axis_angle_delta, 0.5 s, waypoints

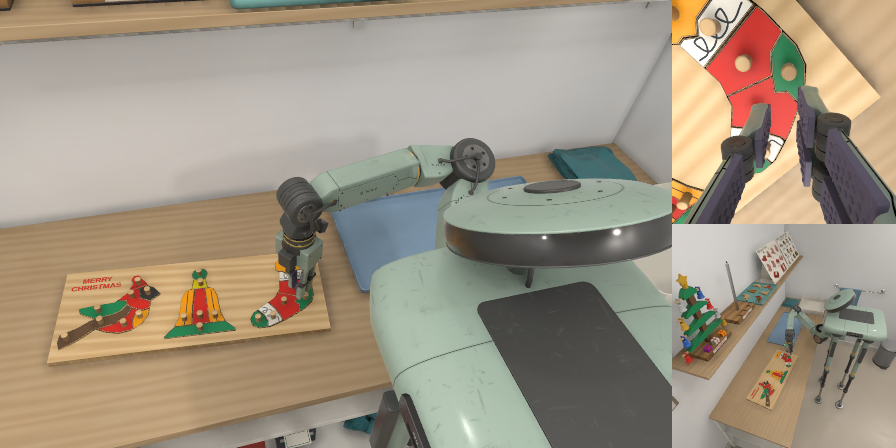R 479 219 89, 0 0 -100, -78 -63 0, 19. Base. Camera -183 368 976, 66 -22 -72, -26 -96 6

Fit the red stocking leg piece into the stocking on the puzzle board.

position: -8.7 0.0 7.1; rotation: -0.32 -0.08 0.95 0.3
base: 0.0 0.0 0.0
